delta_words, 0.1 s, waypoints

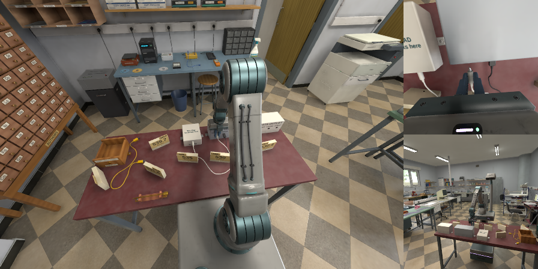R 96 637 557, 0 100 -2, 99 0 15, 11. Base. Head -9 49. Camera 731, 0 75 66, 100 0 0

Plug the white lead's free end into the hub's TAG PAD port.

R down 27 away 10 tipaway 1 close 11 B500500499 E503500
